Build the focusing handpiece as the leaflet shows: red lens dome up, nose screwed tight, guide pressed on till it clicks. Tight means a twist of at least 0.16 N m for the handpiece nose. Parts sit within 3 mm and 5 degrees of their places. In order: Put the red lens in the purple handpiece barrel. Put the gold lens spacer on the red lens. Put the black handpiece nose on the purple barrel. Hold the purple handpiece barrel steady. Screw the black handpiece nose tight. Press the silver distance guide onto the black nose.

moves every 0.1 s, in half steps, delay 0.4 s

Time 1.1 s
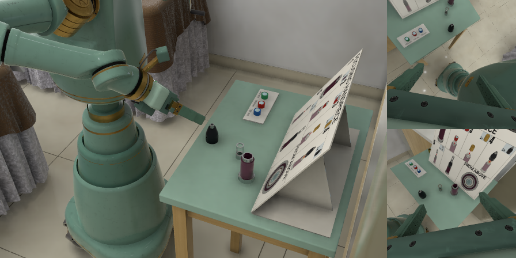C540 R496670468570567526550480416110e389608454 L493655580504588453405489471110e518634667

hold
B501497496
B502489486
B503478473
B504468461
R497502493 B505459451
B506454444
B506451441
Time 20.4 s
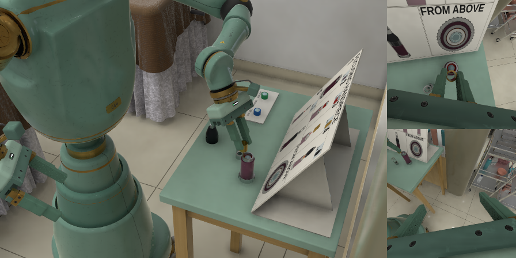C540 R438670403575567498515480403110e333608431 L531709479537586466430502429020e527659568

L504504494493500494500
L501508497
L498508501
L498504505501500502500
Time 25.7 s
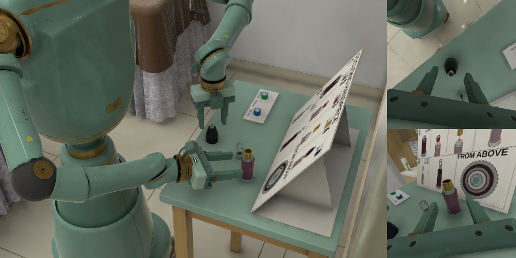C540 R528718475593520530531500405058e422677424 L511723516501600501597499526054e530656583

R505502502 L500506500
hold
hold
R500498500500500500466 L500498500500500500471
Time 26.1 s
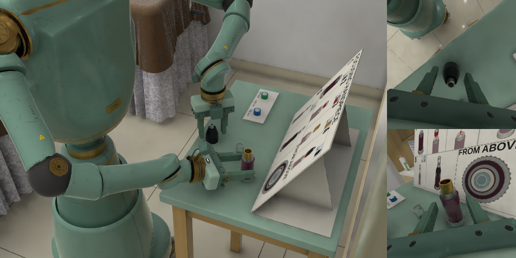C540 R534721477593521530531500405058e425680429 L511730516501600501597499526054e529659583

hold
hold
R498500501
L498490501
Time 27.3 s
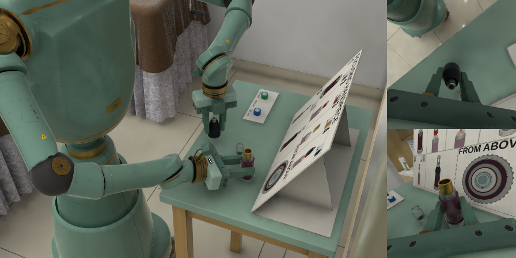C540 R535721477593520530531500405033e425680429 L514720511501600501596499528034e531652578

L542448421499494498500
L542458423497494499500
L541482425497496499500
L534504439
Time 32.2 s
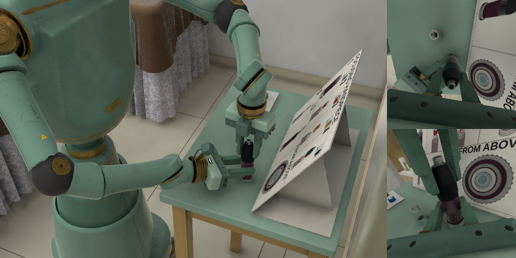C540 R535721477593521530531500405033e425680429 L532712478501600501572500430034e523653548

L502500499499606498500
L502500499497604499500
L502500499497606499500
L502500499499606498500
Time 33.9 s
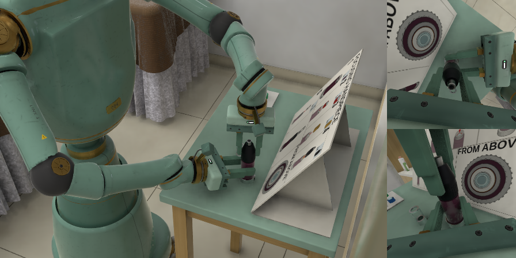C540 R535721477593520530530500405033e425680429 L533712478501600501401500513034e520662548

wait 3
L500500500500498500515
L500500500500498500513
hold
L498498501500500500500
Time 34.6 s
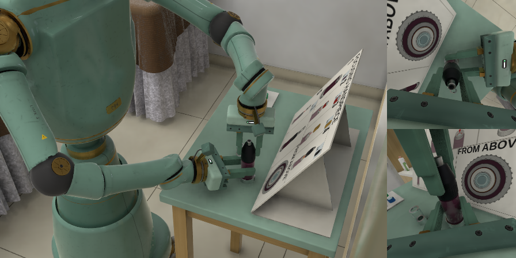C540 R535721477593520530531500405033e425680429 L533712478500600501401500514034e520662548

hold
hold
L498500501500488500500
L498500501500448500500
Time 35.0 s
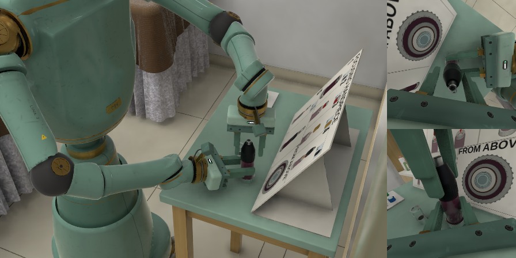C540 R535721477593520530531500405033e425680429 L533712478500600501401500514047e520662548

L500500500500412500500
L500498500500396500500
L498500501500392500500
L498500501500392500500
L498498501500394500500
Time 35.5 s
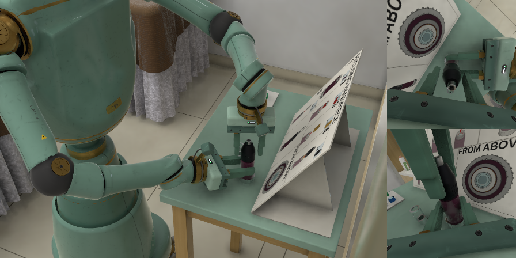C540 R535721477593520530531500405033e425680429 L532712478500600501401501487047e520661548

L498498501500392500500
L500500500501392502500
L501500502501394502500
L498498501500394500500
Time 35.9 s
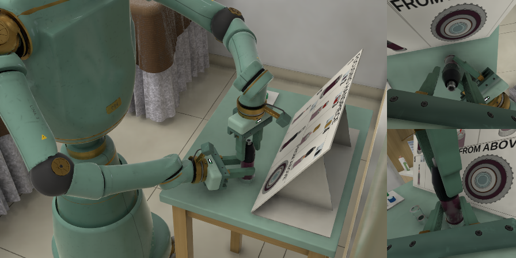C540 R535721477593520530531500405033e425680429 L532712478501600501442501419047e521659549

L498498501500392500500
L500498500500392500500
L501500502501392502500
L499500503501394502500
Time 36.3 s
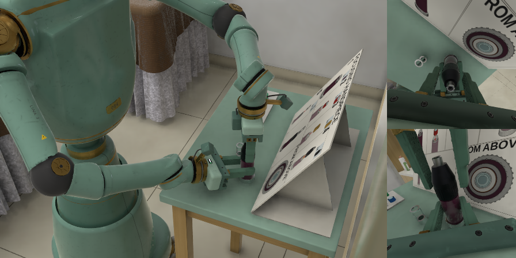C540 R534721477593520530531500405033e425680429 L532712478500600501520501402047e522656549

L498498501500394500500
L498498501500394500500
L500498500501394502500
L498500501501394502500
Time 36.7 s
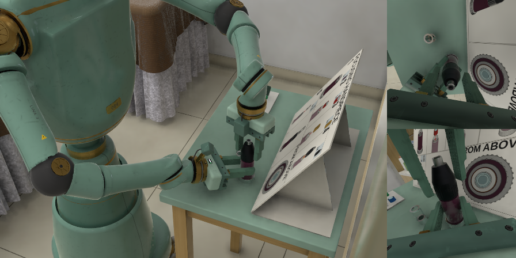C540 R534721477593520530531500405033e425680429 L533712478500600501586500448047e523653549

L498500501500392500500
L500498500502392499500
L498498501501392502500
L498498501500394500500
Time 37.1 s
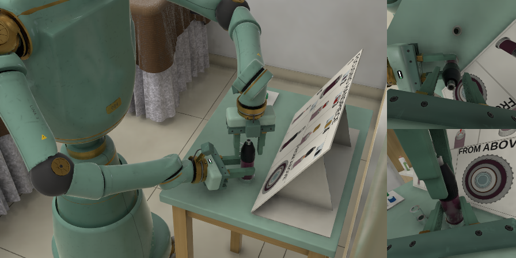C540 R534721477593520530531500405033e425680429 L533712478500600501596500527047e524650549

L499500503500392500500
L500500500500392500500
L500500500500394500500
L498498501500404500500
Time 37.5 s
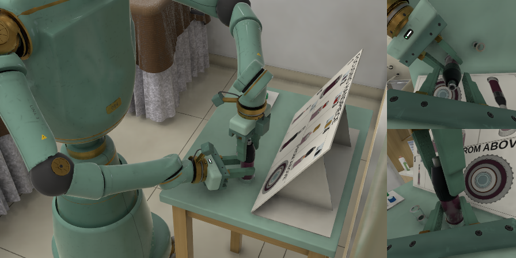C540 R534721477593520530531500405033e425680429 L532712478501600501546499589047e525646548

L498498501500442500500
hold
L501498502500498500500
L501498502500500500478
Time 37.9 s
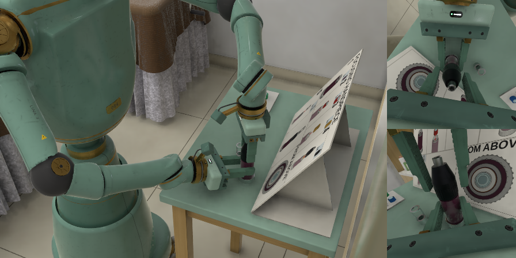C540 R534721477593520530531500405033e425680429 L533712478501600501467499595047e525642548

hold
hold
hold
L498500501500512500500
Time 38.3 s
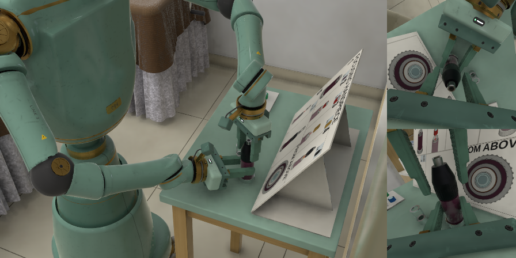C540 R534721477593520530531500405033e425680429 L533712478501600501452500588047e525642548

L498500501500552500500
L500500500498590501500
L500500500498606501500
L500500500500610500500
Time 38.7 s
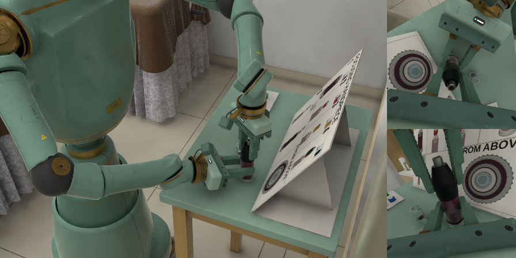C540 R534721477593520530531500405033e425680429 L533712478501600501453500588034e525642548

L500500500500610500500
L500500500498610501500
L500500500498608501500
L500500500500610500500
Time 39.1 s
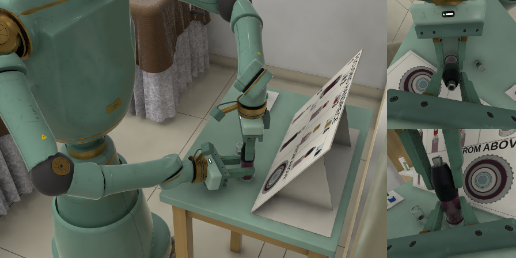C540 R534721477593520530531500405033e425680429 L533712478501600501518499598034e525646548

L499500498500608500500
L500498500498608501500
L500498500498610501500
L500498500498610501500
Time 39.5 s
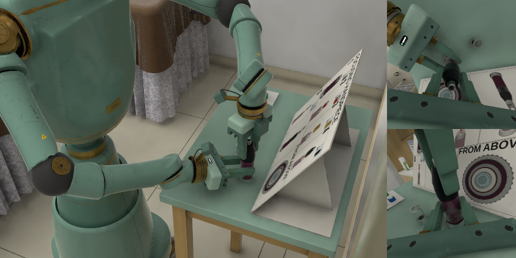C540 R535721477593521530531500405033e425680429 L533712478501600501585499553034e524650548

L500498500500610500500
L500498500500610500500
L500498500498608501500
L500498500498608501500
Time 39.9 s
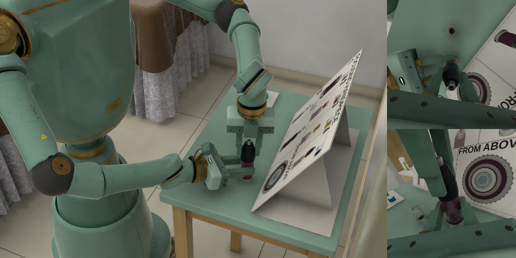C540 R535721477593521530531500405033e425680429 L533712478501600501596500472034e523654549

L500498500499610498500
L500498500499608498500
L500498500499608498500
L500498500500610500500
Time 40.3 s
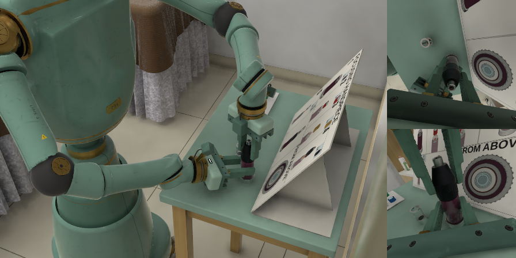C540 R535721477593521530531500405033e425680429 L532713478500600501544501410034e522657549

L500498500500610500500
L500498500497608499500e500504500
L500498500497610499500
L500498500499610498500
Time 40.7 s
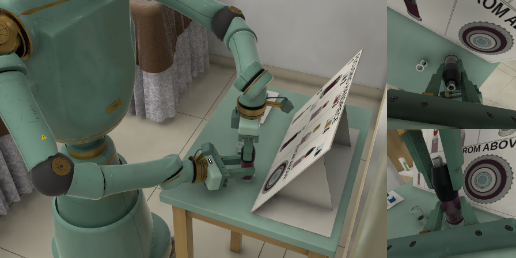C540 R535721477593520530531500405033e425680429 L532713478500600501464501407034e521660548

L499498498499610498500
L500498500498600501500
L500498500498558501500
hold
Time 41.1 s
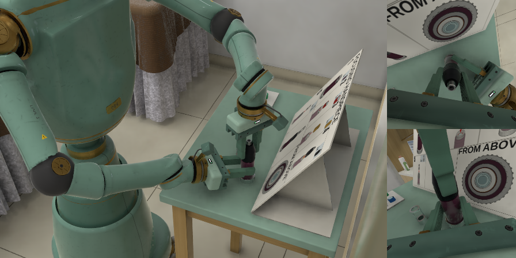C540 R535721477593521530531500405033e425680429 L532713478500600501407501464034e520661548

L500498500500502500500
hold
L500498500500500500515
L500498500500498500513
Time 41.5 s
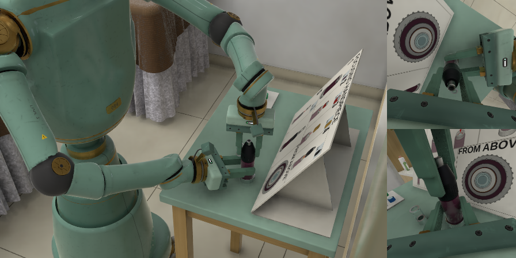C540 R535721477593521530531500405033e425680429 L532713478500600501402500521034e519663548

hold
hold
L498500501500490500500
L498500501500450500500
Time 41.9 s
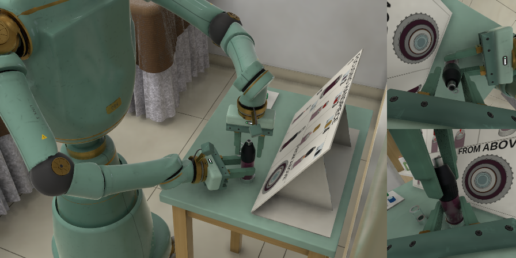C540 R535721477593520530531500405033e425680429 L533713478500600501402500521047e519662548

L500500500500410500500
L500498500500394500500
L498498501500390500500
L498500501500390500500
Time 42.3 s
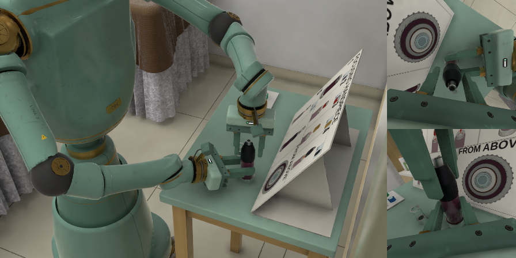C540 R535721477593520530531500405033e425680429 L532713478500600501400500504047e520662548

L501500502500392500500
L501498502500392500500
L498498501501392502500
L498498501501390502500
